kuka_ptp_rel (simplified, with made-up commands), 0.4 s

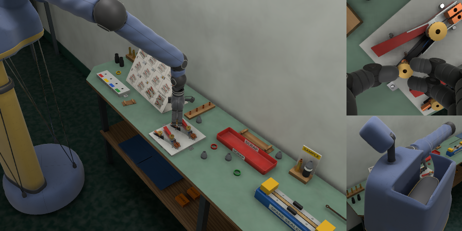R joints 81 101 -124 86 -46 4 -132, 282 -939 57, 1 0 -100, -88 -48 -1, 13, tips 0 -19 159, 15 17 161, -15 16 160. Torso joints 912. Base. Camera -876 -1595 1163, 67 40 -63, 52 -85 2

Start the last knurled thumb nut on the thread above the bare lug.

PTP_REL {A1 -0.24, A2 -0.30, A3 -0.42, A4 -0.09, A5 0.66, A6 0.09, A7 0.27}
GRIP(0.0)
